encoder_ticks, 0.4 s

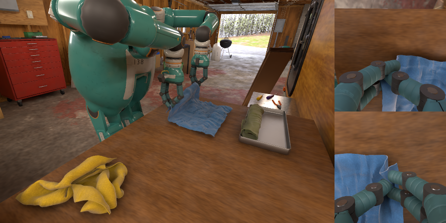R joints 84 43 -81 122 79 -82 -83, 322 -60 873, -1 0 -100, -100 1 1, 0, tips 0 -6 145, 12 4 146, -12 2 145. L joints 82 72 -82 134 -98 75 80, 322 203 894, 0 -1 -100, 100 0 0, 0, tips 0 -2 143, 12 4 143, -12 -3 146. Torso joints 481. Base. Camera 653 -637 1138, -47 78 -41, 85 53 3
3004,2539,1128,3434,2949,1114,1105,0,0,-6,145,12,4,146,-12,2,145,2980,2871,1111,3567,935,2900,2953,0,0,-2,143,12,4,143,-12,-3,146,481,0,0,2048

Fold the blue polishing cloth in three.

3012,2539,1121,3384,2963,1129,1057,0,0,22,127,12,-17,134,-12,-18,134,2983,2844,1116,3488,954,2901,2897,0,0,-24,127,12,19,134,-12,19,133,482,0,0,2048
